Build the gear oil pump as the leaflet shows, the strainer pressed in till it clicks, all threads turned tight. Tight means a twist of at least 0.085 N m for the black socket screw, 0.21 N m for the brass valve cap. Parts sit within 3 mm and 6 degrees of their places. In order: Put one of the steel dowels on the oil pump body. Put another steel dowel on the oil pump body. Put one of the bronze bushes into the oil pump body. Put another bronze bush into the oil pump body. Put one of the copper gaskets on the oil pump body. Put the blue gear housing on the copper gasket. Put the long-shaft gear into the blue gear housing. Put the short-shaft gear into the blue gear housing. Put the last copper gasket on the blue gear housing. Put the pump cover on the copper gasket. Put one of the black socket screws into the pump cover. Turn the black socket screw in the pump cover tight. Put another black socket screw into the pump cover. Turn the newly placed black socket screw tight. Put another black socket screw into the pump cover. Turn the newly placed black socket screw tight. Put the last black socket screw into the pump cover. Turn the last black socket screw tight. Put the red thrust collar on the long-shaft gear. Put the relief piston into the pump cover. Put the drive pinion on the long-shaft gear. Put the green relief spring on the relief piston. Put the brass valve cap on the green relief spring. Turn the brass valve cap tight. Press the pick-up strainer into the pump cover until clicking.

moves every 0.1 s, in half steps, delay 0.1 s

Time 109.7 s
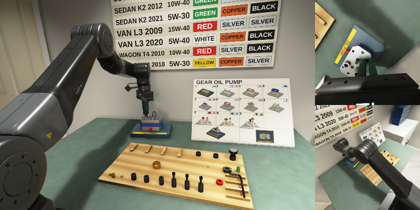C516 R484584483500600500449500586008e453493402

hold
R498502500
hold
R496502498
hold
R496502496
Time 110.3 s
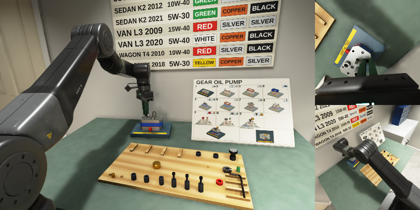C516 R484584483500600500449500586008e453493402

R499502494
hold
R501502494
hold
R502502496
hold
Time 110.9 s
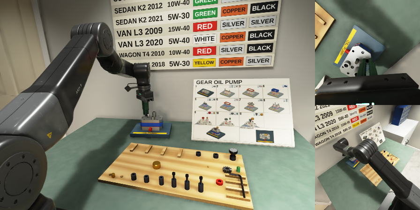C516 R484584483500600500449500586008e453492401

R502502498
R502502500500500500500
hold
R500502498
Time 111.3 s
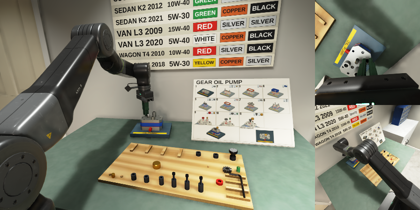C516 R484584483500600500449500586008e453493402

hold
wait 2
R502502500
R502502502
R500502502
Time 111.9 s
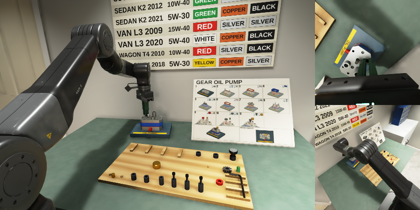C516 R484584483500600500449500586008e453493402

R498502502
R496502500
hold
R496502498
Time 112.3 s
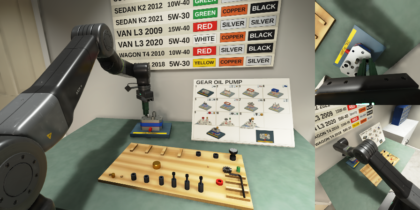C516 R484584483500600500449500586008e453493402

R496502496
R497502494
R499502492
R501502492
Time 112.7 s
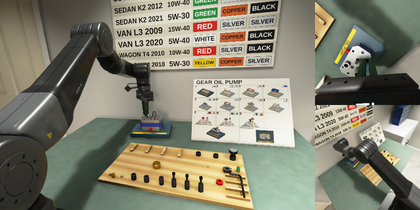C516 R484584483500600501449500586008e453492401

hold
R503502494
R502502496
R504502498
R502502500
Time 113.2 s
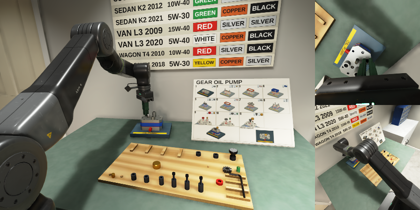C516 R484584483500600500449500586008e453492401

hold
R500502500
R500502498
hold
hold
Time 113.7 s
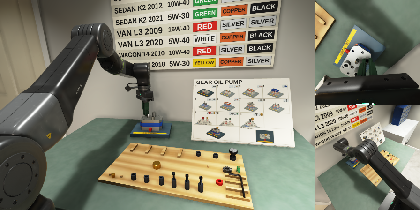C516 R484584483500600500449500586008e453493402

R500490496
R500480496
R500468498
R500458498
R498454498
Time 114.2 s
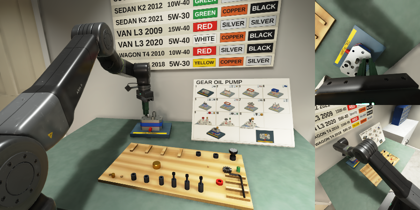C516 R484583483500600499449501586006e453492401

R498478496
R500490500
R500496498
hold
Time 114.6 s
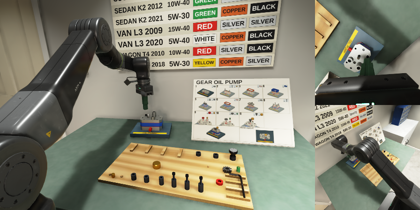C516 R484576483500600500449500586000e452489400

hold
R500498498500500500517
hold
hold
hold
